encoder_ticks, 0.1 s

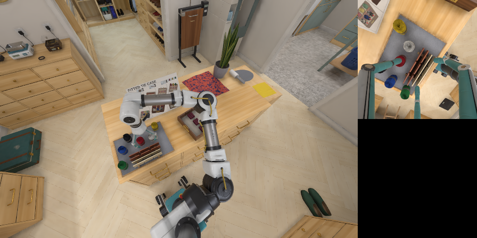R joints 120 30 -95 95 -69 95 72, 490 -36 191, 0 0 -100, -99 12 0, 104, tips 0 -57 200, 51 29 200, -51 29 200. Torso joints 274. Camera 124 -44 924, 43 -29 -85, -56 -83 0
3411,2390,966,3131,1263,3134,2865,104,0,-57,200,51,29,200,-51,29,200,274

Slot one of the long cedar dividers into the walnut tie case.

3386,2350,957,3126,1245,3100,2893,84,0,-46,200,41,23,200,-41,23,200,274
